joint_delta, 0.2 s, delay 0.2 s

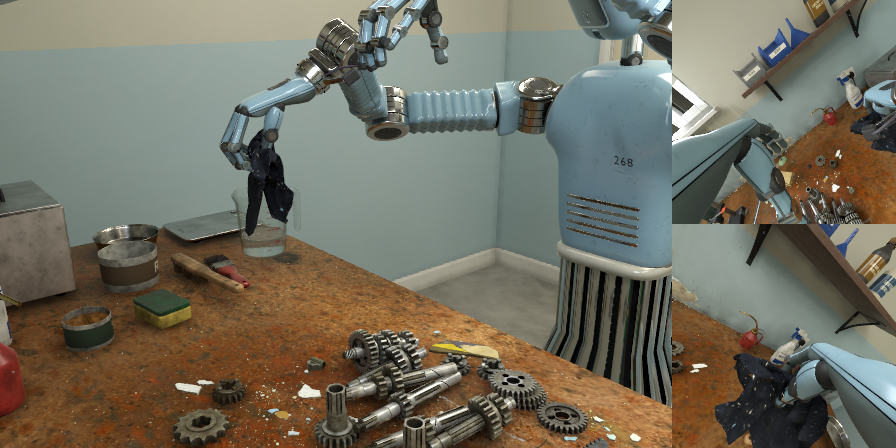R joints 77 55 -32 83 41 -91 48, 700 -272 1124, 1 1 -100, 94 -35 1, 0, tips 15 81 126, 25 91 128, 6 94 127, -11 91 122, -27 93 106. L joints 119 40 -56 78 68 -98 59, 599 -15 1296, 0 0 -100, -100 0 0, 108, tips 16 -23 126, 25 -155 127, 6 -155 127, -11 -156 122, -28 -156 103. Torso joints 356. Camera 1185 630 1332, -56 -78 -30, -81 59 -3

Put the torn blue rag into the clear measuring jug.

R464620552541572486467500t504521490i496487495m500492497r500500500l500500500 L501500500500500499500500
